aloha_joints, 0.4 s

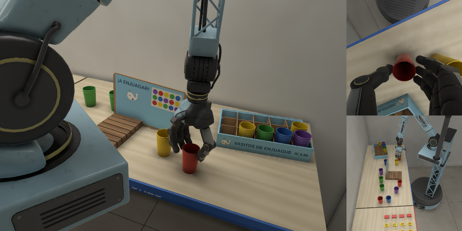R joints -5 39 11 132 -37 12 -49, 511 122 85, 0 0 -100, -15 99 0, 54, tips 0 -40 176, 30 38 178, 0 37 178, -30 37 178. Torso joints 628. Base. Camera 47 -386 584, 53 70 -49, 82 -58 5
[-0.086, 0.689, 0.198, 2.295, -0.641, 0.207, -0.850, 0.35, 0.000, -0.040, 0.176, 0.030, 0.038, 0.178, 0.000, 0.037, 0.178, -0.030, 0.037, 0.178, 0.628, 0.000, 0.000, 0.000]

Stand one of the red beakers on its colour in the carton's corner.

[-0.073, 0.672, 0.213, 2.301, -0.635, 0.221, -0.856, 0.24, 0.000, -0.031, 0.174, 0.030, 0.034, 0.177, 0.000, 0.034, 0.177, -0.030, 0.034, 0.177, 0.628, 0.000, 0.000, 0.000]
